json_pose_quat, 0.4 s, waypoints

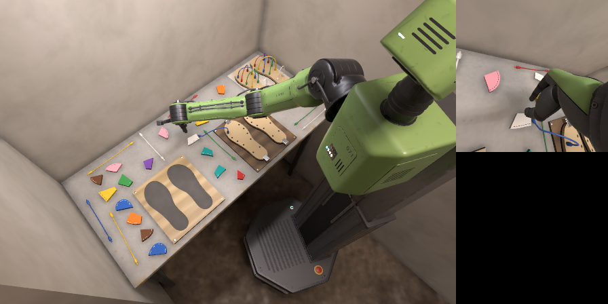R 433 -498 77, -6 12 -99, -18 -98 -11, 9, tips 15 30 124, 15 63 125, 6 44 75, -10 40 66. Base. Camera 468 227 1105, -15 -47 -87, -96 29 1
{"arm": {"position": [0.433, -0.498, 0.077], "rotation": [0.058, -0.994, 0.088, 0.033], "gripper": 0.009, "thumb": [0.015, 0.030, 0.124], "index": [0.015, 0.063, 0.125], "middle": [0.006, 0.044, 0.075], "ring": [-0.010, 0.040, 0.066]}, "base": [0.000, 0.000, 0.000]}

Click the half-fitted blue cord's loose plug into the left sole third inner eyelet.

{"arm": {"position": [0.434, -0.496, 0.077], "rotation": [0.059, -0.994, 0.088, 0.033], "index": [0.015, 0.064, 0.125], "ring": [-0.010, 0.041, 0.066]}, "base": [0.000, 0.000, -0.073]}
